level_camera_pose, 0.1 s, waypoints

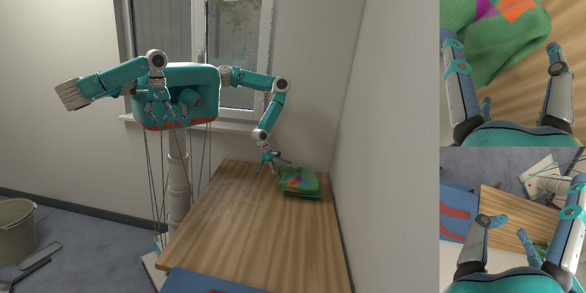R -216 281 938, 0 100 0, 68 0 74, 26, tips 0 -20 123, 96 0 108, 0 20 123, -96 0 108. L 317 650 1277, 44 90 -5, -13 0 -99, 126, tips 0 72 123, 95 0 110, 0 -73 123, -95 0 110. Base. Camera 1560, 1 38 93, 100 -3 0
R446570485500600500568500574026t500500500i500500500m500500500r500500500 L579663569544590495487500401126t500500500i500500500m500500500r500500500 B500500500

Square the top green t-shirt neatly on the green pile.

R446571484500600500568500574026t500499500i501500500 L580667569542591495489500401126i502500498m500500501r498500498
